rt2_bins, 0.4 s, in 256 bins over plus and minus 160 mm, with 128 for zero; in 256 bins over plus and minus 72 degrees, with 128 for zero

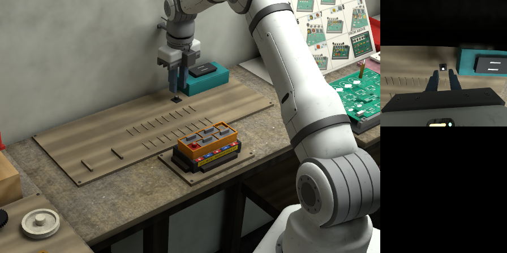R 602 -384 48, 0 0 -100, -23 -97 0, 25. Camera -92 792 848, 40 -72 -56, -86 -51 5

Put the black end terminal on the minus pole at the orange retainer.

0 130 128 109 128 128 129 197
